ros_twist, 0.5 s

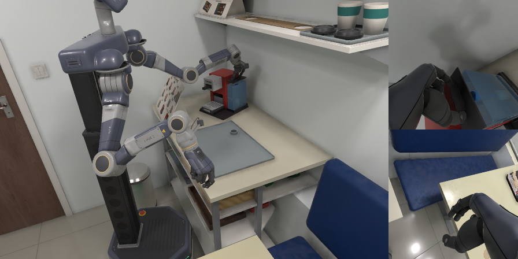R 364 -403 180, -23 11 -97, 79 -56 -25, 35, tips 15 21 125, 24 72 126, 6 72 125, -10 40 66, -22 39 59. L 633 535 237, -28 32 -90, -75 -66 0, 37, tips 15 -10 124, 15 -79 125, 6 -45 63, -11 -42 56, -22 -42 50. Base. Camera 396 -1197 827, -4 88 -48, 100 -1 -9

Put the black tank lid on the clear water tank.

right_twist: {linear: {x: 0.000, y: 0.000, z: 0.000}, angular: {x: 0.00, y: 0.00, z: 0.00}}
right_gripper: {position: 0.035}
right_thumb: {thumb_x: 0.000, thumb_y: 0.000, thumb_z: 0.000}
right_index: {index_x: 0.000, index_y: 0.000, index_z: 0.000}
right_middle: {middle_x: 0.000, middle_y: 0.000, middle_z: 0.000}
right_ring: {ring_x: 0.000, ring_y: 0.000, ring_z: 0.000}
right_little: {little_x: 0.000, little_y: 0.000, little_z: 0.000}
left_twist: {linear: {x: 0.003, y: -0.002, z: -0.016}, angular: {x: -0.04, y: -0.01, z: 0.00}}
left_gripper: {position: 0.022}
left_thumb: {thumb_x: 0.000, thumb_y: 0.000, thumb_z: 0.000}
left_index: {index_x: 0.000, index_y: 0.000, index_z: 0.000}
left_middle: {middle_x: 0.000, middle_y: 0.000, middle_z: 0.000}
left_ring: {ring_x: 0.000, ring_y: 0.000, ring_z: 0.000}
left_little: {little_x: 0.000, little_y: 0.000, little_z: 0.000}
cmd_vel: {linear: {x: 0.000, y: 0.000}, angular: {z: 0.000}}
